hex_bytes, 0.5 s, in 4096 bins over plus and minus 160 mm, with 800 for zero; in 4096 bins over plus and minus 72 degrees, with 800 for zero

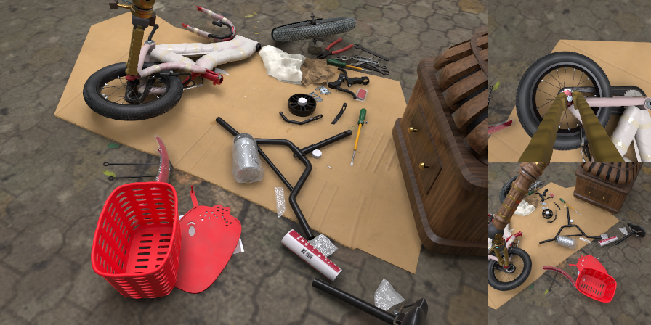R -387 850 1236, -31 95 2, -18 -8 98, 14. Camera 1033, 1 74 67, 100 -1 0

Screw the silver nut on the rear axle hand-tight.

8068008048007FBD40EB7
